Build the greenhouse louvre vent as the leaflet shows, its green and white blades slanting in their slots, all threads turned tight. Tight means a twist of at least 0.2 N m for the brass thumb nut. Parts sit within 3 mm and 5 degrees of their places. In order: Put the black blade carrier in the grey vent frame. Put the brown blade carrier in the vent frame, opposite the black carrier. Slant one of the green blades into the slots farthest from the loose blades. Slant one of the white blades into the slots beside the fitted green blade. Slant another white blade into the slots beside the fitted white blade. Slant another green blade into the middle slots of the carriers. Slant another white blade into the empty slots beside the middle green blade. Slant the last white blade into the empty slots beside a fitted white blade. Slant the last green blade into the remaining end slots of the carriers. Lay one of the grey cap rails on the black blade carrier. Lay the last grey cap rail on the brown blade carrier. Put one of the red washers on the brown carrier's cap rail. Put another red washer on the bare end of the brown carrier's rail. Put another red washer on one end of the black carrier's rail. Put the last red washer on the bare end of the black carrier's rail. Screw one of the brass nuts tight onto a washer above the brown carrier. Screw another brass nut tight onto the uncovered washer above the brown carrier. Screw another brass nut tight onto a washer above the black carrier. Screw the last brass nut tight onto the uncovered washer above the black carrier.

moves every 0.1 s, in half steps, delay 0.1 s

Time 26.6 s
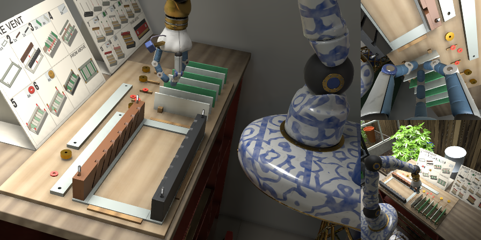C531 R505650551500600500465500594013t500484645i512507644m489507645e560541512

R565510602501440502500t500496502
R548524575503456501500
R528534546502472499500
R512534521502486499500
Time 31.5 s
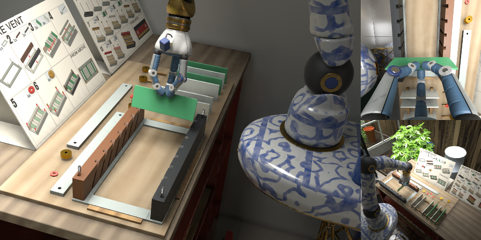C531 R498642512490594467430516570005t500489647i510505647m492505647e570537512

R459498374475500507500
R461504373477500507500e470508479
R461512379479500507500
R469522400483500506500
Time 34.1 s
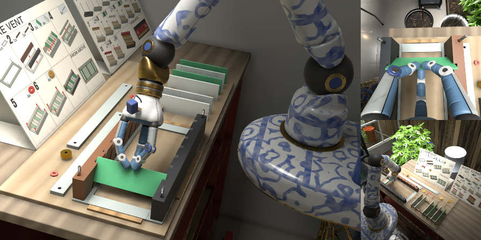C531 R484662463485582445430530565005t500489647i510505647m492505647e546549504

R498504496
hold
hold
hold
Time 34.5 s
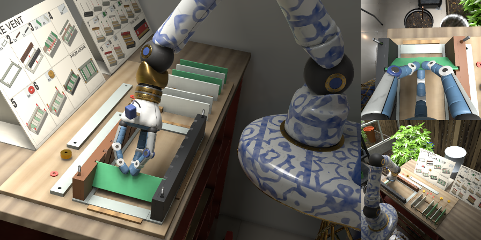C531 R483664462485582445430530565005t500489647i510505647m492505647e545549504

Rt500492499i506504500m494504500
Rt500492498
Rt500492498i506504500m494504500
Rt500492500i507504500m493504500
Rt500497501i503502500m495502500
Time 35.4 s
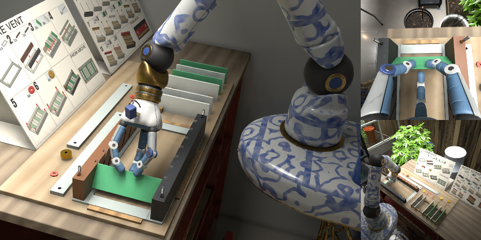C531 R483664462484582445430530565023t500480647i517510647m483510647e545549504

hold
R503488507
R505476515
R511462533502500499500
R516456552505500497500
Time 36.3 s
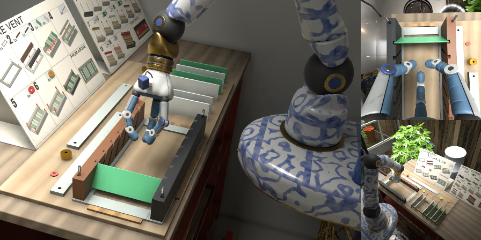C531 R489653482486588454430524567023t500481647i517510647m483509647e556542507

R541494626527500492500
R541496626529500491500
R540496625529498491500
R540496625527498492500
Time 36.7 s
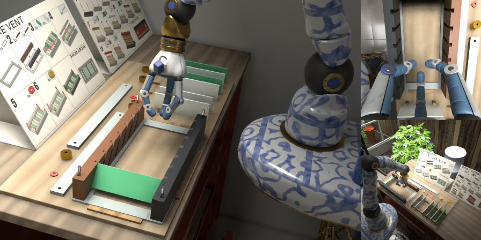C531 R498652509490595471431515571023t500481647i517510647m483509647e563540510

R539496627527500492500
R540498623527500492500
R537506617527500492500
R535514607524500491500
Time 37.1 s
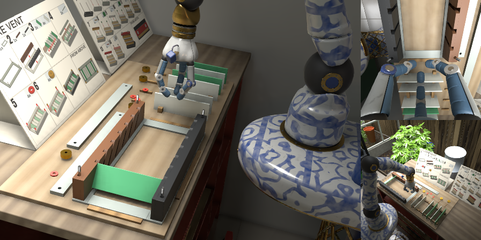C531 R506652535495599488431505572023t500481647i517510647m483509647e566539513

R526528580519500493500
R516536548514500496500
R508536523
R502528508
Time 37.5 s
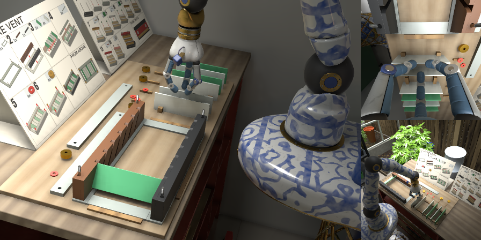C531 R511657550499600500431500573023t500481647i517510647m483509647e562540515

R500520500
R500514500
R500508500
hold
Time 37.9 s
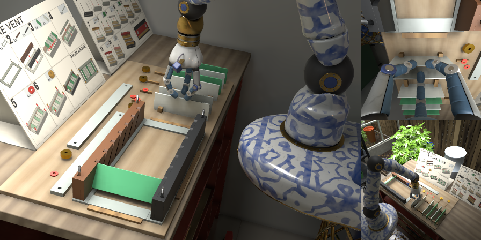C531 R511662551499600500431499573023t500481647i517510647m483509647e559542516

hold
hold
R500508500e490504493
R499518498
R499522498
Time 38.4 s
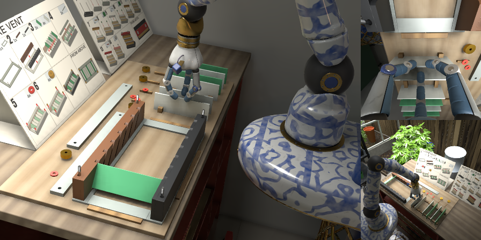C531 R511663551499600500431499573023t500481647i517510647m483509647e558542516

R500520500
R501516502
R501510502
hold
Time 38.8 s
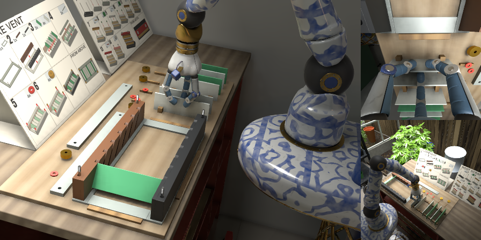C531 R511667551499600500431499573023t500481647i517510647m483509647e555544516

hold
hold
Rt500507500i493496500m507496500
hold
Rt500506500i493496500m508496500
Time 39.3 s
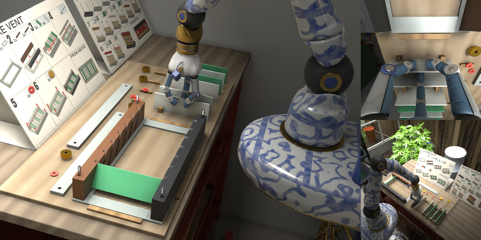C531 R511667551499600500431499573021t500482647i516509647m484509647e555544516

Rm508496498
hold
Rt500501500i496498499m510495496
Rt500502499i494498498m512494494
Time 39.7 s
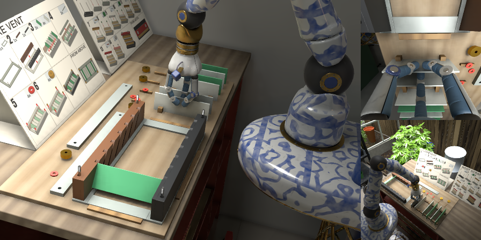C531 R511667551499600500431499573008t500487647i511506648m491505647e555544516

Rt500503499i492497497m513494494
Rt500505498i490498496m514493492
Rt500506497i489499494m514493491
Rt500507497i488500494
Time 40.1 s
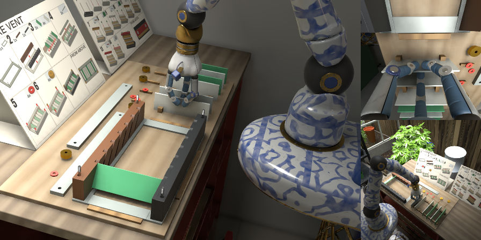C531 R511667551499600500431499573006t500487647i510504648m492504647e555544516

hold
hold
R500494500
R500486500
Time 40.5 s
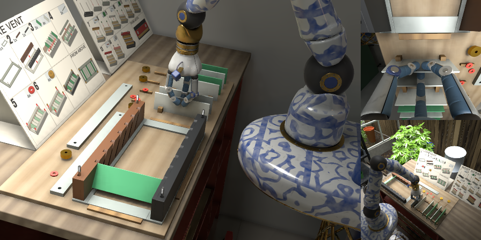C531 R511667551499600500431499573005t500489647i509505647m492505647e555544516

R500470500
R500454500
R497432495498498501500
R494418483496500500500
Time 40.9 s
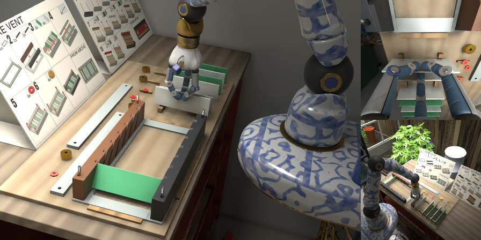C531 R511661551499600500431499573005t500489647i509505647m492505647e559542515

R484422457488500503500
R476440430480500505500
R466464403474500506500
R463482387470500507500
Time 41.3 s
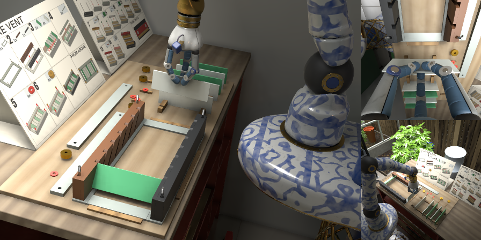C531 R508646542496600493431503572005t500489647i509505647m492505647e569538513

R460494380467500509500
R460498377465500510500
R460502380465500510500
R460504380466500512500
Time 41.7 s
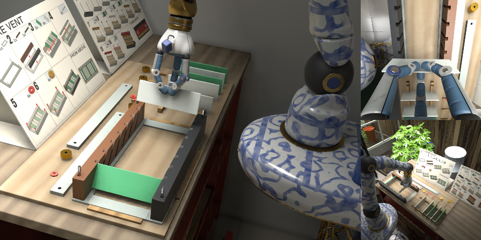C531 R500644517491595472430514570005t500489647i509505647m492505647e569538511

R462508381467502511500
R465514386471502509500
R470524408477500507500
R477532431485500505500
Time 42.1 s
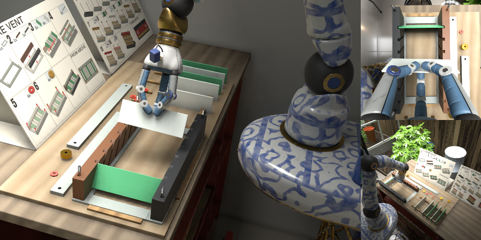C531 R492645492485586452430525566005t500489647i509505647m492505647e563539509

R485532458
R493526475
R497518488
R498512492
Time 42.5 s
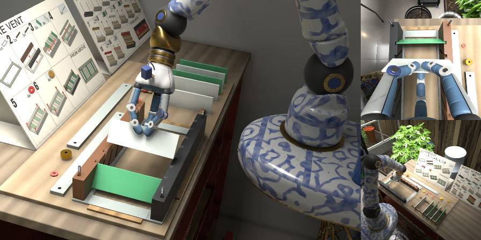C531 R488651481483583446429528565005t500489647i509505647m492505647e557542508

hold
R501500497498500501500
hold
R501500502
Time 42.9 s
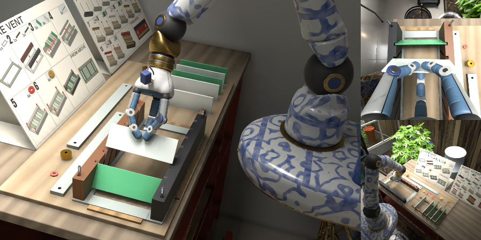C531 R488652480483582446429528565005t500489647i509505647m492505647e556543508

hold
R499502498500498500500
R497504495500494500500
R497508493
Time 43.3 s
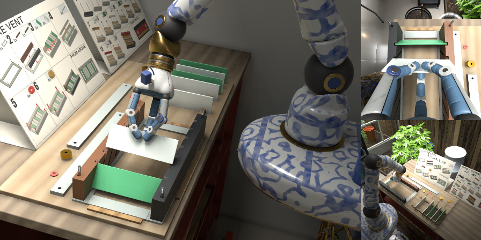C531 R488653480484582445428528564005t500489647i509505647m492505647e555543508

R498512490
R498520486
R495528480
R494534478
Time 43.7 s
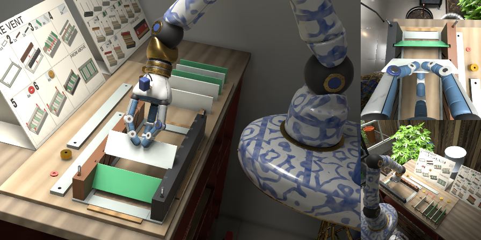C531 R488656477484582445427528563005t500489647i509505647m492505647e553544508

R493534477
R495530480
R496524482
R496518486
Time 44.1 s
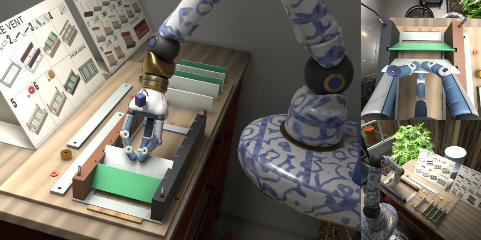C531 R486663473485582445427528562005t500489647i509505647m492505647e547548507

R498512492
hold
hold
R500498500
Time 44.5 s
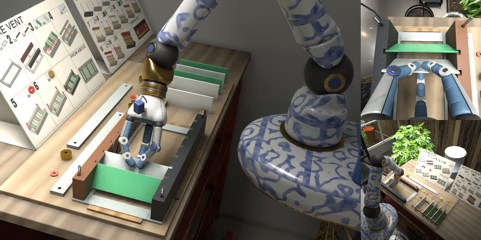C531 R486666471484582445427528563005t500489647i509505647m492505647e545549506

hold
Rt500491500i507504500m493504500
Rt500492498
Rt500492498i506504500
R500500500t500494499i507504500m493504500
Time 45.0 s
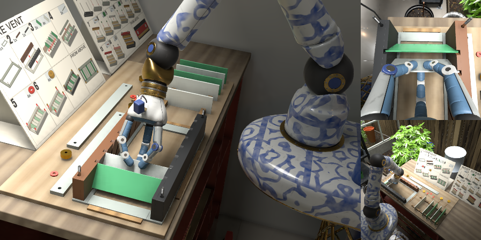C531 R486665471484582445427528563017t500482646i514508646m487508647e545549506

Rt500499501i503502500m497502500
Rt500501502i501500500
hold
hold
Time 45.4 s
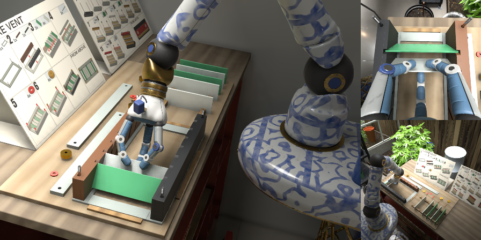C531 R486666471484582445427528563024t500480646i517510646m483510647e545549506

hold
hold
R503488507
R506474517
R512462534503500501500
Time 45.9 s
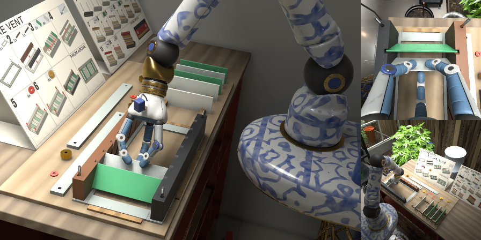C531 R486664472484582445427528563023t500481647i517509646m483510647e546549506

R516456552506500499500
R525460581514500496500
R534470606519500493500
R540482623523500492500
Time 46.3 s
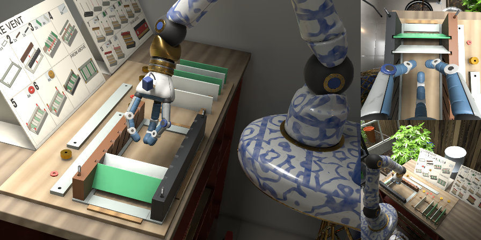C531 R490656486485586451428524565023t500481647i517509646m483510647e554544508

R539488625526500490500
R539492627526500490500
R539492627527500492500e518492505
R541494626527500492500
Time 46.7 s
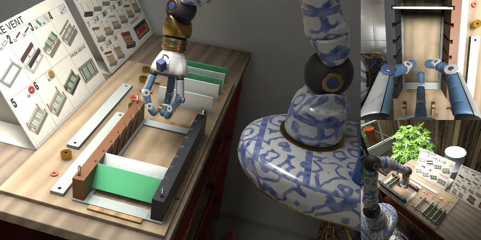C531 R499653512489593466429517568023t500481647i517509646m483510647e561540511

R539494627529500491500
R540494629529502491500
R539496625529502491500
R539502621527500492500
